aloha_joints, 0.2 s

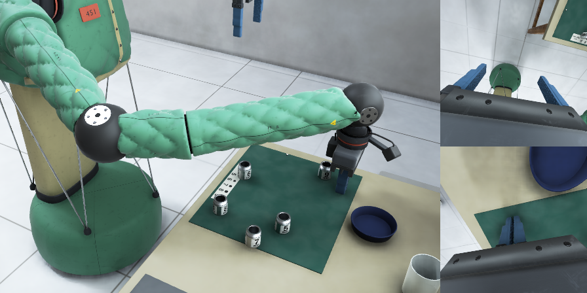R joints 77 29 -69 67 73 -98 35, 988 -225 12, 0 0 -100, 0 -100 0, 4. L joints 89 28 -66 113 98 -112 87, 642 3 244, 0 0 -100, 0 -100 0, 110. Torso joints 519. Camera 1094 -1046 663, -36 73 -58, 89 46 2
[1.551, 0.482, -1.159, 1.972, 1.708, -1.948, 1.511, 1.00, 1.340, 0.510, -1.203, 1.173, 1.280, -1.711, 0.605, 0.03, 0.519]

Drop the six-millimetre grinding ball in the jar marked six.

[1.550, 0.482, -1.160, 1.974, 1.707, -1.947, 1.512, 1.00, 1.357, 0.512, -1.207, 1.176, 1.292, -1.721, 0.608, 0.00, 0.520]
